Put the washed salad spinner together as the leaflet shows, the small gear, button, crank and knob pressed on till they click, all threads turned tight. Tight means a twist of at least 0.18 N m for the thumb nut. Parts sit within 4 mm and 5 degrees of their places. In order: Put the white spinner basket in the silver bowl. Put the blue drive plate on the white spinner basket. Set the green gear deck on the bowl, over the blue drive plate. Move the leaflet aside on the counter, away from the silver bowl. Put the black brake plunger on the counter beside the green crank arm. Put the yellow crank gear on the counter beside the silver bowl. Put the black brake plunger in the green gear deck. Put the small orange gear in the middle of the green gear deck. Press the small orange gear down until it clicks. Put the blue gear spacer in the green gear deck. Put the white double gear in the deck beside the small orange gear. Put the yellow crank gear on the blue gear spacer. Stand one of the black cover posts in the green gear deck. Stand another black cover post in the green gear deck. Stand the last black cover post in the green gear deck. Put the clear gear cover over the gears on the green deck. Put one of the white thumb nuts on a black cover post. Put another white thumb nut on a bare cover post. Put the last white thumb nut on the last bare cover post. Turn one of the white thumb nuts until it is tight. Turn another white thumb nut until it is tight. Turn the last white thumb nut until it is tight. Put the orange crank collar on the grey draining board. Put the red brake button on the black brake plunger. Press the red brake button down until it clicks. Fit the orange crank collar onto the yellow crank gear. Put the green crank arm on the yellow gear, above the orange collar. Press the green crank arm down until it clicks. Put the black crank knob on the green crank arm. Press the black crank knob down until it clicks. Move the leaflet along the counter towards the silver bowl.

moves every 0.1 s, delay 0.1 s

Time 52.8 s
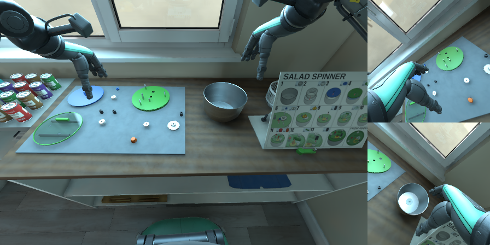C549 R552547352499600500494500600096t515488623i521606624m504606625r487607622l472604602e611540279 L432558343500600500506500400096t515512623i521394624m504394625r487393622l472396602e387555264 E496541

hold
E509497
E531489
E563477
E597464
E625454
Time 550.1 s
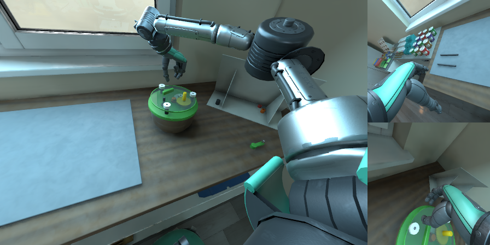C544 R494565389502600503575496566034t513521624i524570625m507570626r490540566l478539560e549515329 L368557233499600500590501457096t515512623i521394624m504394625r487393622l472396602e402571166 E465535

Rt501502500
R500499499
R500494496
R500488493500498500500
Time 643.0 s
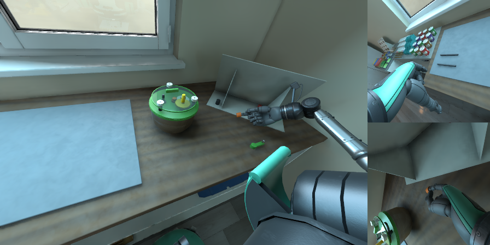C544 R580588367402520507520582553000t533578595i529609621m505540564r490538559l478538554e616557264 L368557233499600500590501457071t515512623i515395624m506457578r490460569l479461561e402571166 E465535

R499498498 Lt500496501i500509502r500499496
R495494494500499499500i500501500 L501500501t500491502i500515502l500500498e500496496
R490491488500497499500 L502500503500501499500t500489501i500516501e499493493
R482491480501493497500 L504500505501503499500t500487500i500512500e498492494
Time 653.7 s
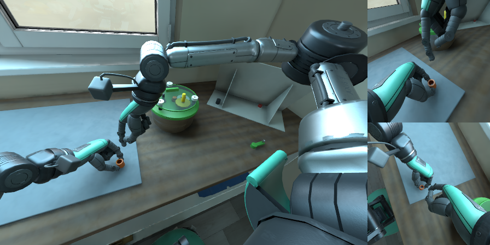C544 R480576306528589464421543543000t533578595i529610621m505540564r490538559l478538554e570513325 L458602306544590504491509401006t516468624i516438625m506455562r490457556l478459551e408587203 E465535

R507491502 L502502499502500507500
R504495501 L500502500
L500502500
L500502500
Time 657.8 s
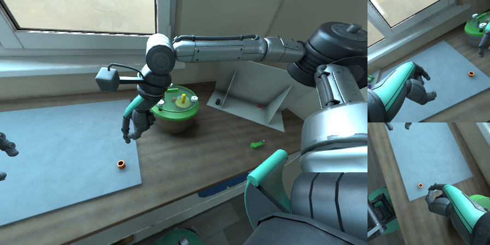C544 R482573307529589464421543543000t533578595i529610621m505540564r490538559l478538554e573513324 L418566283522597510536502407021t515478625i515428625m507457574r490460566l478461560e391565188 E465535

L471494471495482504500
L471495470495482504500
L470495470495482504500
L470495470495482505500
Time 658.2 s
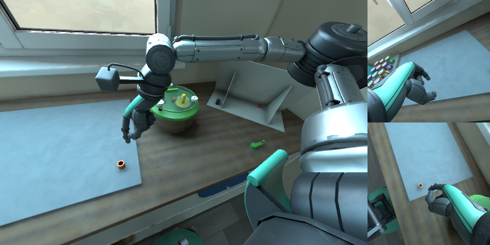C544 R482573307529589464421543543000t533578595i529610621m505540564r490538559l478538554e573513324 L406563271514599509558499419021t515478625i515428625m507457574r490460566l478461560e390556176 E465535

L469495468495482505500e506485474
L468494467495482504500e508500481
L466494464495483504500e511513486
L463494462495483504500e511514486
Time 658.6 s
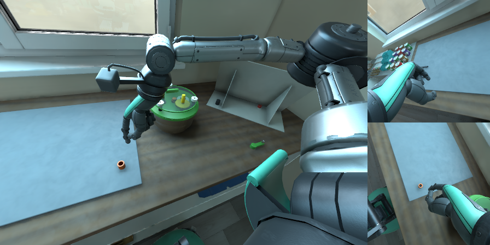C544 R482573307528589464421543543000t533578595i529610621m505540564r490538559l478538554e573513324 L393561258507600505577498436021t515478625i515428625m507457574r490460566l478461560e392551166 E465535

L462494461496484504500e513515486
L462494462496487503500e512512487
L466494465497491502500e513509485
L471496469497494501500e511505486
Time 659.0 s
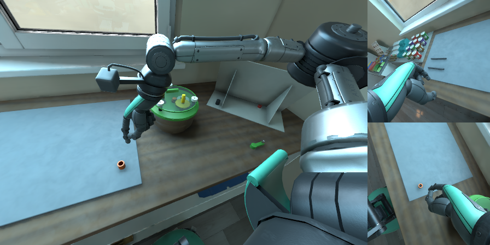C544 R482573307529589464421543543000t533578595i529610621m505540564r490538559l478538554e573513324 L377558242501600502588500453021t515478625i515428625m507457574r490460566l478461560e397558160 E465535

L477497476e509505490
L483498483499498501500
L490499491
hold
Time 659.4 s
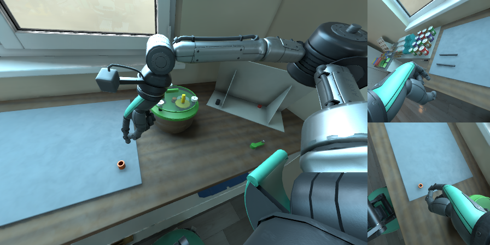C544 R482573307529589464421543543000t533578595i529610621m505540564r490538559l478538554e573513324 L368557233500600500590500457021t515478625i515428625m507457574r490460566l478461560e401561156 E465535

hold
hold
R507496501
R515493503
R525495506
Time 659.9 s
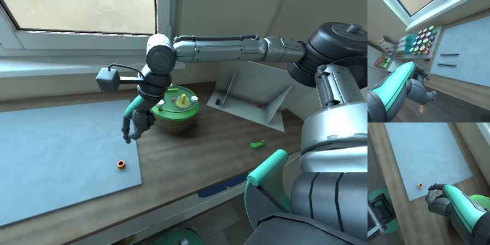C544 R483573308529589464421543543000t533578595i529610621m505540564r490538559l478538554e574513323 L368557233500600500590500457021t515478625i515428625m507457574r490460566l478461560e402561156 E465535

R534499509
R543504512
R549507515500501500500
R552509517499503501500
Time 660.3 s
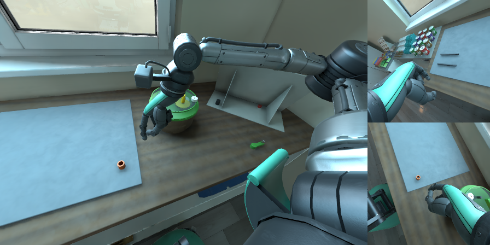C544 R496572311528589464421542543000t533578595i529610621m505540564r490538559l478538554e588520318 L368557233500600500590500457021t515478625i515428625m507457574r490460566l478461560e402561156 E465535

R552509518500505501500
R552510520500506501500
R552510522500508501500e531531457
R552510524500510502500e526531456
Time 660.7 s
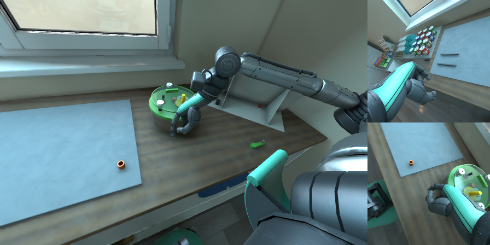C544 R517576319524590462423541549000t533578595i529610621m505540564r490538559l478538554e606533302 L368557233500600500590500457021t515478625i515428625m507457574r490460566l478461560e402561156 E465535

R551510526501512503500e519528458
R549509526501515503500e515524460
R547509527501517503500e510519466
R543508526502517504500e506516471
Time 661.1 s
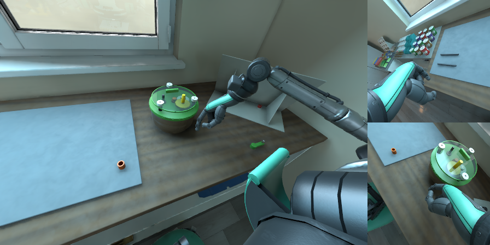C544 R538580329512591460431537562000t533578595i529610621m505540564r490538559l478538554e615545284 L368557233500600500590500457021t515478625i515428625m507457574r490460566l478461560e402561156 E465535

R540508524502518504500e505513473
R535506522503518504500e503511477 L500499500
R532506521503518503500e502509481
R529506519503518503500e501508484
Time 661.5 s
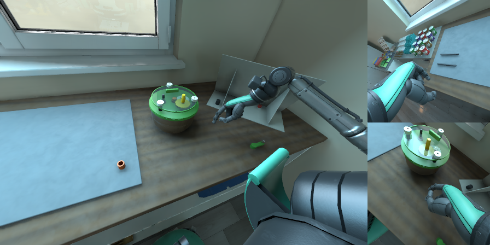C544 R554583339496592461446531578000t533578595i529610621m505540564r490538559l478538554e617550273 L368557233500600500590500457021t515478625i515428625m507457574r490460566l478461560e402561156 E465535

R527505518503518503500e501506485
R525505517504518503500e500507486
R523504517504518503500e500507486
R522505516504518503500e499507489
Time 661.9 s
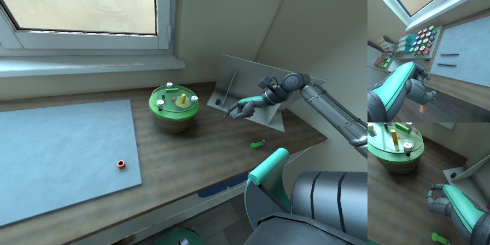C544 R565585347482593468467525591000t533578595i529610621m505540564r490538559l478538554e618553266 L368557233500600500590500457021t515478625i515428625m507457574r490460566l478461560e401561156 E465535

R520504515504517503500e499506489
R519504514504518502500e499506490
R518503514505518502500
R518504513505518502500
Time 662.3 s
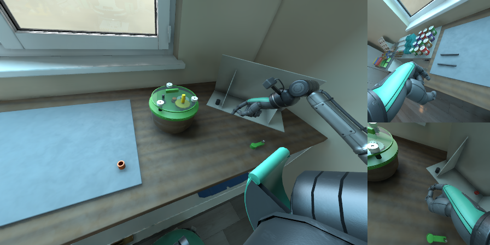C544 R573587355471593479490519598000t533578595i529610621m505540564r490538559l478538554e617556262 L368557233500600500590500457021t515478625i515428625m507457574r490460566l478461560e401561156 E465535

R517503513505518502500
R516504513505518501500
R515504512505518500500e498506494
R514503512505518500500e497508495
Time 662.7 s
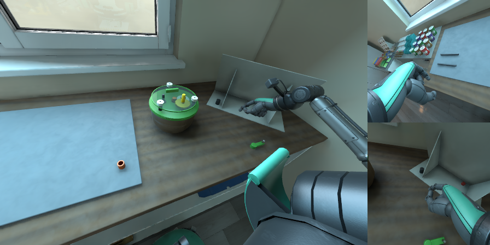C544 R580589361465593494516512598000t533578595i529610621m505540564r490538559l478538554e617557259 L368557233500600500590500457021t515478625i515428625m507457574r490460566l478461560e401561156 E465535

R513503512505518500500
R513503511505518500500
R513503511505518500500
R512503511506518499500
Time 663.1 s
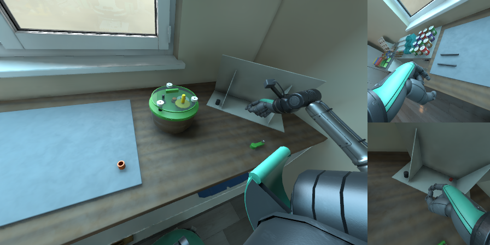C544 R586590366465593509540506591000t533578595i529610621m505540564r490538559l478538554e616560258 L368557233500600500590500457021t515478625i515428625m507457574r490460566l478461560e402561156 E465535

R511503511505518499500e498505503
R510503511505518499500e497507505
R511503511505518498500e497506507
R510503510505518498500e498504509
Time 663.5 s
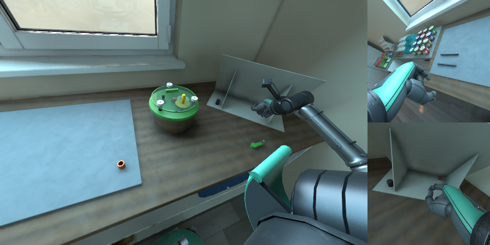C544 R591591371470592525562500578000t533578595i529610621m505540564r490538559l478538554e615562258 L368557233500600500590500457021t515478625i515428625m507457574r490460566l478461560e402561156 E465535

R509504510504518498500e498504511
R508504510504518497500
R509503511504518497500
R509504510504518497500
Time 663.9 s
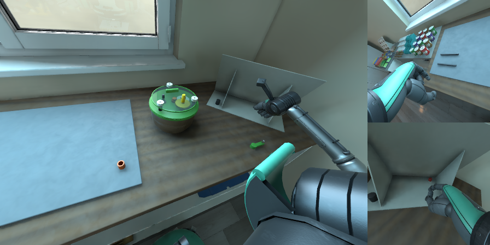C544 R595593376480591537580493560000t533578595i529610621m505540564r490538559l478538554e614563263 L368557233500600500590500457021t515478625i515428625m507457574r490460566l478461560e402561156 E465535

R508503510504518497500
R507504510504518496500
R507505510503517496500e501485526
R507507509502513497500e503479523
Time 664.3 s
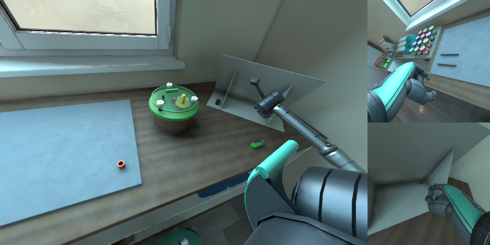C544 R599594381495589546592486536000t533578595i529610621m505540564r490538559l478538554e613562271 L368557233500600500590500457021t515478625i515428625m507457574r490460566l478461560e401561156 E465535

R507507508502508498500e503480517
R505505504e501489509
R502502501e501495503
hold
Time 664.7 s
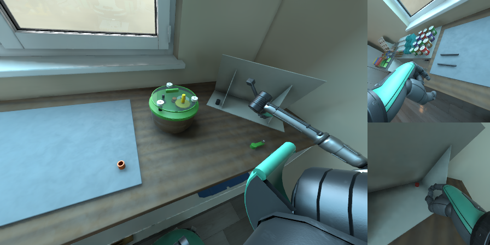C544 R602597384504587549596483524000t533578595i529610621m505540564r490538559l478538554e614555278 L368557233500600500590500457021t515478625i515428625m507457574r490460566l478461560e402561156 E465535

hold
R503502507e500492507
R507505514e500484514
R509508520e498481520
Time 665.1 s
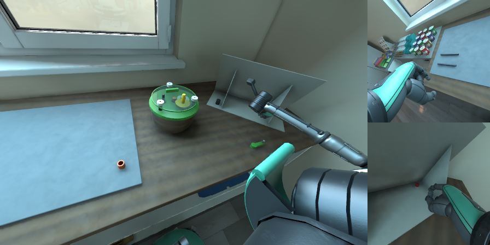C544 R602597385504587549596483524000t533578595i529610621m505540564r490538559l478538554e615553279 L368557233500600500590500457021t515478625i515428625m507457574r490460566l478461560e401561156 E465535

R511509523e496479523
R513509527e493476528
R514510529e490475530
R513510528e488478529
